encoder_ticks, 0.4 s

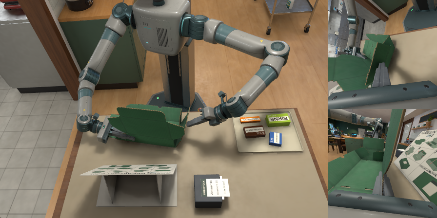R joints 59 13 -56 59 -57 69 -77, 688 109 56, -19 95 -26, 98 19 -4, 3. L joints 102 77 -109 99 -41 61 -138, 559 366 127, 14 -75 -65, -53 49 -69, 0. Torso joints 658. Base. Camera 1228 645 1138, -54 -33 -77, -41 91 -10
2721,2195,1415,2715,1397,2830,1170,3,3212,2925,807,3176,1583,2739,474,0,658,0,0,2048

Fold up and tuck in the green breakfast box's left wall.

2725,2198,1407,2727,1384,2817,1182,0,3189,2890,847,3222,1558,2688,277,0,658,0,0,2048
